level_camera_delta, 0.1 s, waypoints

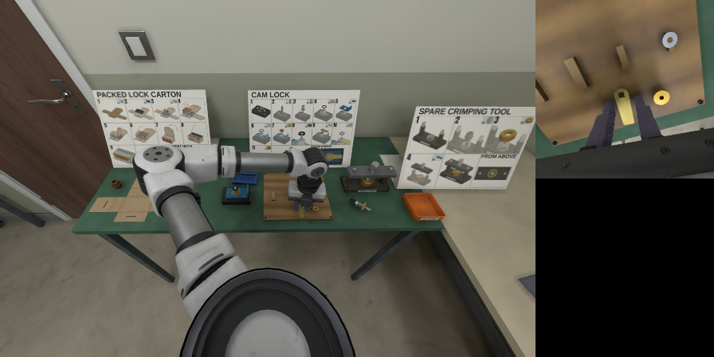R 121 611 379, 0 100 -1, 100 0 -9, 28. Base. Head 0 50. Camera 633, 0 77 64, 100 0 0

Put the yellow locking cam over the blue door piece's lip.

R500504500500502500500 B499500500 E497499
